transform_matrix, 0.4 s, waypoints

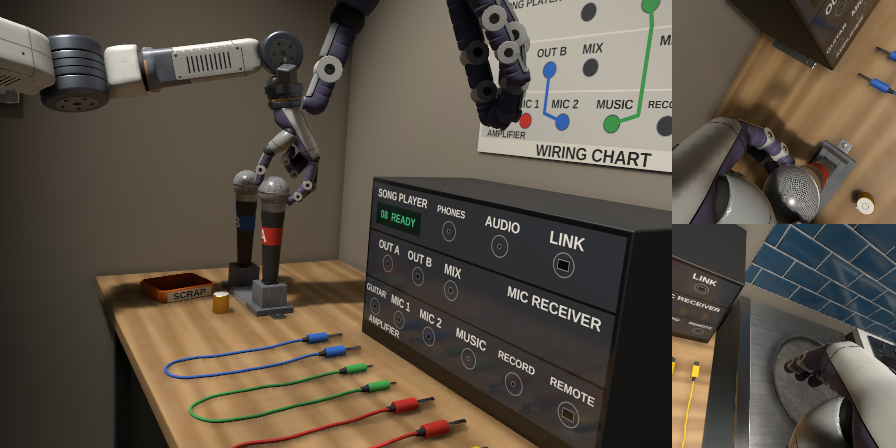R 643 -1 350, 0 0 -100, 100 0 0, 96, tips 15 -12 123, 21 106 124, 4 106 125, -13 107 122, -28 104 102. L 527 598 217, -46 0 -89, -88 -14 46, 46, tips 15 -16 124, 24 -77 125, 6 -77 125, -10 -43 56, -22 -42 51. Camera 583 -385 334, 5 98 -17, 100 -4 6
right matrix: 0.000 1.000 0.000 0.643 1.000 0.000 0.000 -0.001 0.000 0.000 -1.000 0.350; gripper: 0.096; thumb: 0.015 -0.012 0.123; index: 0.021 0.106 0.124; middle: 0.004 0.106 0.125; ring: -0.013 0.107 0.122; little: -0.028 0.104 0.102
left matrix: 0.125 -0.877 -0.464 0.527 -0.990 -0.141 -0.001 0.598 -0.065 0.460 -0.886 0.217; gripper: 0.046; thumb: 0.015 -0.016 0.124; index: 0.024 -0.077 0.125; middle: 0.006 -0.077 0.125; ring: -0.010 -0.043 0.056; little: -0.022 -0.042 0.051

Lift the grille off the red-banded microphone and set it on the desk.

right matrix: -0.002 1.000 0.000 0.643 1.000 0.002 0.000 -0.001 0.000 0.000 -1.000 0.350
left matrix: 0.857 -0.430 -0.285 0.527 -0.512 -0.777 -0.366 0.600 -0.064 0.460 -0.886 0.219; gripper: 0.031; thumb: 0.017 -0.037 0.120; index: 0.023 -0.066 0.123; middle: 0.006 -0.066 0.122; ring: -0.010 -0.043 0.055; little: -0.021 -0.041 0.051
